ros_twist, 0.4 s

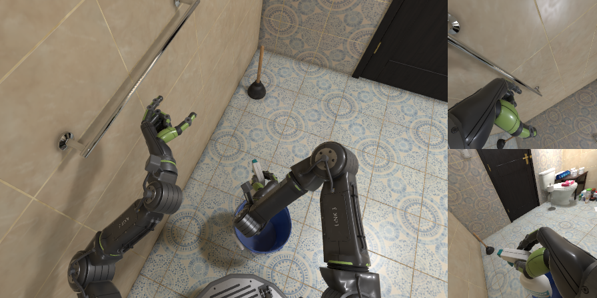R 469 -245 733, 79 -8 -60, -11 -99 -1, 18, tips 15 30 124, 23 63 125, 5 63 125, -10 43 56, -22 42 51. L 586 -34 1094, 61 -79 0, -79 -61 -1, 57, tips 15 2 124, 15 -96 125, 6 -44 74, -10 -40 66, -21 -39 59. Camera 149 1 1668, 44 -16 -88, -37 -93 -2

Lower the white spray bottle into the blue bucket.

right_twist: {linear: {x: -0.077, y: -0.062, z: -0.195}, angular: {x: 0.01, y: 0.02, z: -0.38}}
right_gripper: {position: 0.003}
right_thumb: {thumb_x: 0.000, thumb_y: 0.000, thumb_z: 0.000}
right_index: {index_x: 0.000, index_y: 0.000, index_z: 0.000}
right_middle: {middle_x: 0.000, middle_y: 0.000, middle_z: 0.000}
right_ring: {ring_x: 0.000, ring_y: 0.000, ring_z: 0.000}
right_little: {little_x: 0.000, little_y: 0.000, little_z: 0.000}
left_twist: {linear: {x: 0.000, y: 0.000, z: 0.000}, angular: {x: 0.00, y: 0.00, z: 0.00}}
left_gripper: {position: 0.056}
left_thumb: {thumb_x: 0.000, thumb_y: 0.000, thumb_z: 0.000}
left_index: {index_x: 0.000, index_y: 0.000, index_z: 0.000}
left_middle: {middle_x: 0.000, middle_y: 0.000, middle_z: 0.000}
left_ring: {ring_x: 0.000, ring_y: 0.000, ring_z: 0.000}
left_little: {little_x: 0.000, little_y: 0.000, little_z: 0.000}
